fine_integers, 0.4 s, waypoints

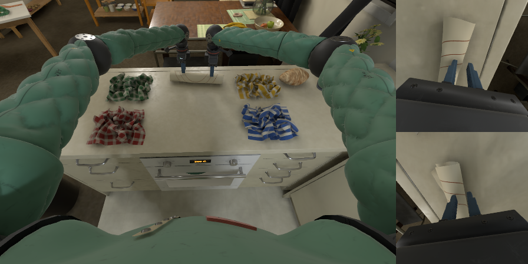R 962 -83 997, 0 0 -100, -100 7 0, 24. L 1030 88 974, 0 0 -100, 100 -7 0, 24. Base. Head 0 55. Camera 134 -1 1582, 57 0 -82, 0 -100 0
96229,-8306,99680,-21470,22927,-32,2382,102978,8774,97360,-22960,-21415,-13,2373,0,0,0,-16,9590

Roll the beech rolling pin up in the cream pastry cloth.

96241,-8305,99667,-21472,22928,-33,2382,103878,8735,97100,-22983,-21455,-86,2370,-3,4,-2,-18,9588
